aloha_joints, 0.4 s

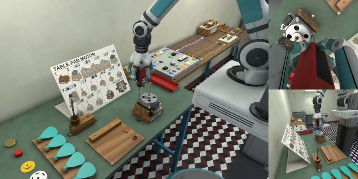R joints -20 22 122 0 37 31, 473 147 223, 0 -1 -100, 98 -19 0, 41, tips 0 -27 147, 25 -9 146, 16 22 146, -18 25 146, -27 -9 146. Torso joints 798. Base. Camera -83 823 761, 54 -62 -57, -73 -68 4
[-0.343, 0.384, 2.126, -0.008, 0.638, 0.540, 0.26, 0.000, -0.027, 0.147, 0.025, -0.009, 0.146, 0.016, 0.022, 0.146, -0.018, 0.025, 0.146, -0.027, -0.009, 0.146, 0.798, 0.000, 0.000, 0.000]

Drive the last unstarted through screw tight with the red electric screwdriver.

[-0.342, 0.393, 2.128, -0.008, 0.628, 0.539, 0.17, 0.000, 0.004, 0.127, -0.016, 0.001, 0.111, 0.003, -0.012, 0.124, 0.001, -0.005, 0.124, 0.012, -0.006, 0.121, 0.798, 0.000, 0.000, 0.000]
